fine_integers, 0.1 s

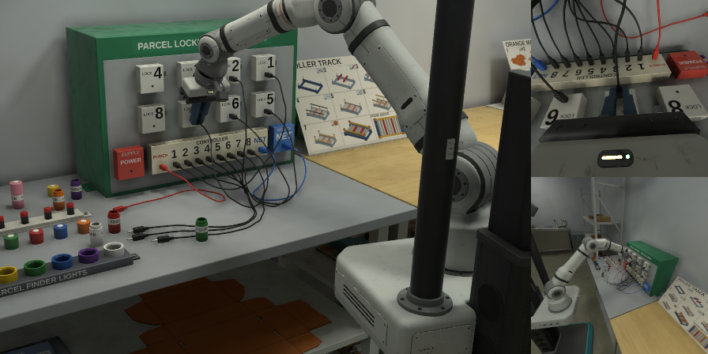R 717 350 188, 46 12 -88, -26 97 0, 11. Base. Camera -940 721 618, 90 -30 -33, -31 -95 2
71714,34955,18813,-3406,26312,893,1084,0,0,0

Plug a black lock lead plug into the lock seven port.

71596,34967,18882,-3420,26310,894,2584,-16,1,0
